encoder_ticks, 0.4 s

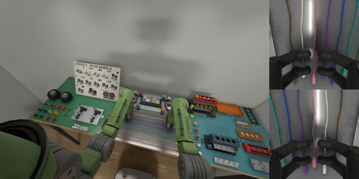R joints -4 -16 70 39 37 -113 42, 494 -170 864, -1 0 -100, 100 -2 -1, 12, tips 18 -14 131, 18 14 130, -18 14 130, -18 -14 130. L joints -6 -10 56 51 41 -120 46, 501 149 864, 0 0 -100, -100 3 0, 12, tips 18 14 130, 18 -14 130, -18 -14 130, -18 14 130. Torso joints 787. Base. Camera 110 16 1632, 65 14 -75, 21 -98 0
2004,1862,2840,2493,2472,759,2528,12,18,-14,131,18,14,130,-18,14,130,-18,-14,130,1974,1929,2686,2633,2512,687,2568,12,18,14,130,18,-14,130,-18,-14,130,-18,14,130,787,0,0,2048

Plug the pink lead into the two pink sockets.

2004,1872,2808,2491,2453,795,2507,12,18,-14,130,18,14,131,-18,14,131,-18,-14,131,1974,1942,2656,2625,2492,723,2546,12,18,14,130,18,-14,130,-18,-14,130,-18,14,130,787,0,0,2048
